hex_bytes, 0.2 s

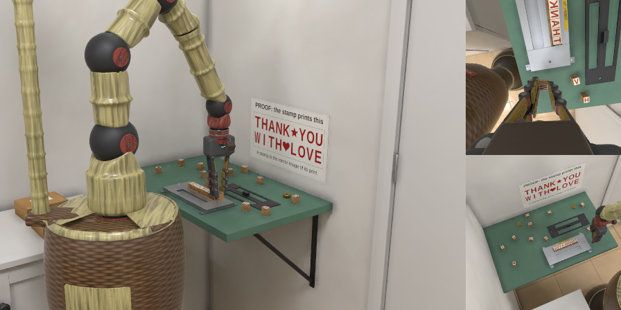R -40 637 1803, 0 100 -1, 87 0 50, 21. Camera 723, 0 28 96, 100 -1 0

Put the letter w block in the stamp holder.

A577C58067FA7FE750EC4
